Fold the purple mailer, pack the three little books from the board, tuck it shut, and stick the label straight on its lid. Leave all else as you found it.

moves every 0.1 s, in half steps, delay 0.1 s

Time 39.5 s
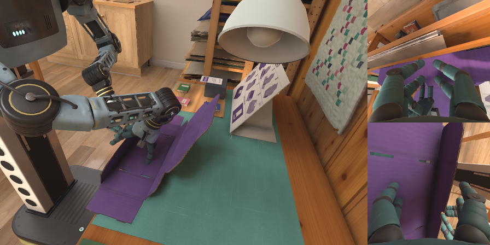C536 R469625378452588506413452510112t519434631i519566631m481567631r481436632e433561334 L458623401548578461562500578014t519515631i519485631m481485631r481519632e422577498

R483540496495500463500t500492497r500487494 Lr500499500
R483540496495500463500t500502501r500485493 Lr500499500
R484538499495500463500t500506503r500484493e469512459 Lr500498500
R487534499495500471500t500507503
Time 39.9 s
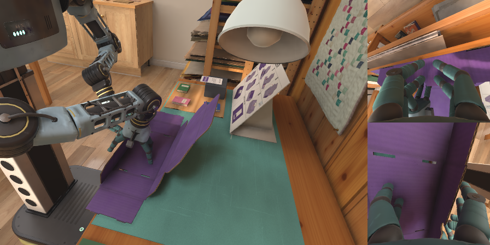C536 R467629378476597503404476511112t519426628i519566631m481567632r481437632e427565323 L458623401548579461562500578014t519515631i519485631m481485631r481518632e422577498

R488526500497500479500t500506502r500490495 L498502499502500501500r500498500
R491518499498500489500t500507503r500496498 L483504504508500510500
Rt500507503r500504502 L466504512513498520500
Rt500508504r500510505 L469504523511494528500
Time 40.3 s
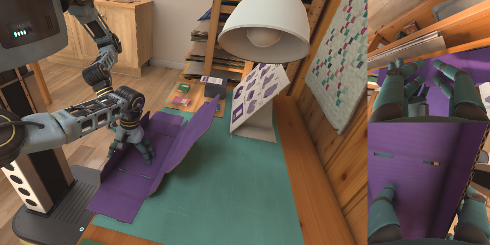C536 R466633378494600500401494511112t518429629i519566631m481567632r481422625e423566318 L457623401547580462562500578014t519515631i519485631m481485631r481516632e422577498

Rt500509504r500511505 L482502531504488531500r500500499
Rt500510504r500509505 L496504543495480530500
Rt500511504r500509504 L502504549489474529500
Rt500511504r500510504 L503504552483470527500
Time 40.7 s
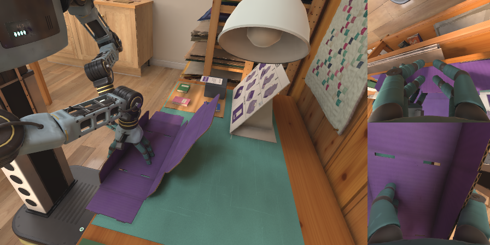C536 R466633378495600500401495511112t518430630i519566631m481567632r481428628e423566318 L453624406535588468557508582014t519515631i519485631m481485631r481516631e423575500

Rt500511504r500510504 L504504553479468525500
Rt500511504r500511504 L506502554478470526500
Rt500512504r500511504 L508502555477472525500
Rr500512504 L508504555477478528500
